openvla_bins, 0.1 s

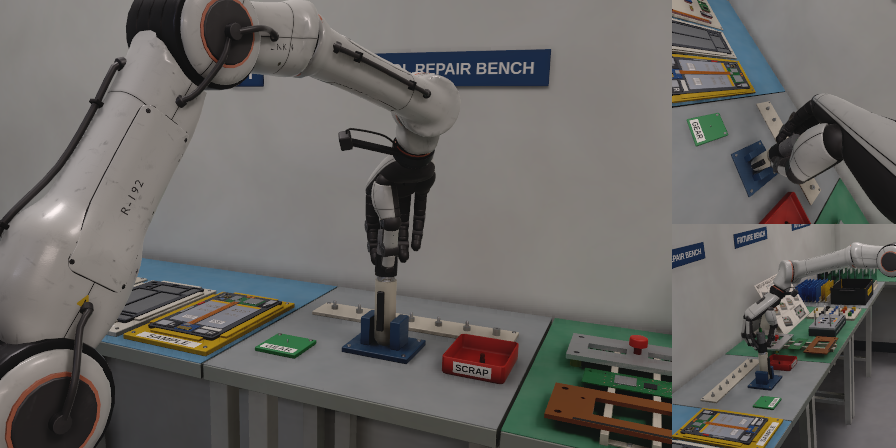R 82 55 1110, -2 98 18, -15 -18 97, 28, tips 21 40 176, 30 89 178, 5 90 178, -17 83 173, -39 86 155. Camera 422, 1 -98 -18

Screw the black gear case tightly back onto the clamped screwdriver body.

128 129 128 128 128 128 24 128 128 128 128 128 128 128 128 128 128 128 128 128 128 128
